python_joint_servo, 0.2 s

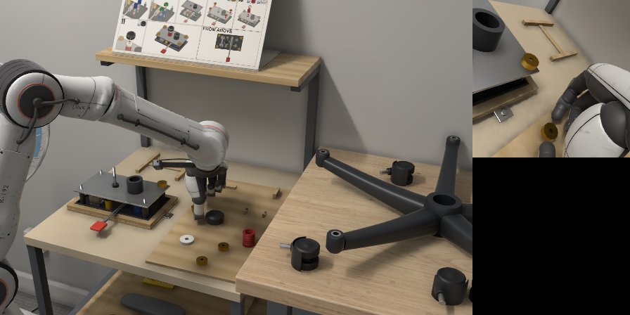R joints 28 17 106 35 55 -106, 615 -145 12, 3 3 -100, 85 53 4, 21, tips 24 37 155, 24 97 157, 8 62 106, -14 58 94, -30 55 85. Torso joints 342. Base. Camera -494 -786 785, 81 39 -44, 43 -90 1
arm.servo_j([0.496, 0.293, 1.855, 0.602, 0.955, -1.851])
arm.gripper.move(0.021)
arm.move_thumb(0.024, 0.037, 0.155)
arm.move_index(0.024, 0.097, 0.157)
arm.move_middle(0.008, 0.062, 0.106)
arm.move_ring(-0.014, 0.058, 0.094)
arm.move_little(-0.030, 0.055, 0.085)
torso.move(0.342)
base.move(0.000, 0.000, 0.000)

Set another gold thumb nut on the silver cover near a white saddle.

arm.servo_j([0.495, 0.297, 1.868, 0.625, 0.937, -1.871])
arm.move_index(0.024, 0.096, 0.157)
arm.move_middle(0.008, 0.062, 0.105)
arm.move_ring(-0.014, 0.057, 0.094)
